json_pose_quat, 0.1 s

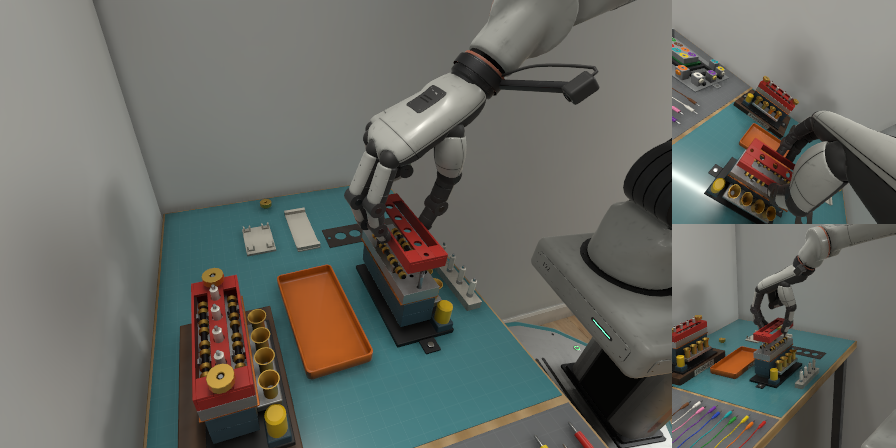R 552 45 153, 2 0 -100, 99 16 2, 48, tips 21 31 176, 33 100 178, 9 100 178, -14 61 80, -31 59 72. Base. Camera 713 451 462, -13 -80 -59, -99 15 1
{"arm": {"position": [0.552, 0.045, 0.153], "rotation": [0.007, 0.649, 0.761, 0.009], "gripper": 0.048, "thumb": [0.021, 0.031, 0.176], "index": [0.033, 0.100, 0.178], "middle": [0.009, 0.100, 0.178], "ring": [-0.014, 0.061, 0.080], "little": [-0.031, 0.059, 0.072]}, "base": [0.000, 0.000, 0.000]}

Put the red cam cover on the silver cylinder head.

{"arm": {"position": [0.551, 0.044, 0.150], "gripper": 0.033, "thumb": [0.024, 0.061, 0.169], "index": [0.032, 0.086, 0.174], "middle": [0.008, 0.085, 0.173], "ring": [-0.015, 0.060, 0.080], "little": [-0.030, 0.058, 0.073]}}
